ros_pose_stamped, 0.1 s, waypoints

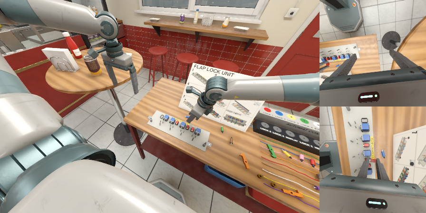R 516 54 79, 11 19 -98, 98 -20 7, 25. L 429 409 229, 0 0 -100, 0 100 0, 128. Base. Camera 124 40 574, 59 32 -75, 48 -88 0
right_pose: {position: {x: 0.5158, y: 0.0542, z: 0.0790}, orientation: {x: -0.768, y: -0.631, z: -0.103, w: 0.036}}
right_gripper: {position: 0.0251}
left_pose: {position: {x: 0.4290, y: 0.4087, z: 0.2291}, orientation: {x: 0.001, y: -1.000, z: 0.000, w: 0.001}}
left_gripper: {position: 0.1280}
base: {forward: 0.0000, left: 0.0000, turn_left: 0.000}

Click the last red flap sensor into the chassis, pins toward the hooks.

right_pose: {position: {x: 0.5042, y: 0.1414, z: 0.0790}, orientation: {x: -0.756, y: -0.644, z: -0.106, w: 0.041}}
right_gripper: {position: 0.0000}
left_pose: {position: {x: 0.4291, y: 0.4082, z: 0.2295}, orientation: {x: 0.001, y: -1.000, z: 0.000, w: 0.000}}
base: {forward: -0.0001, left: 0.0000, turn_left: 0.000}
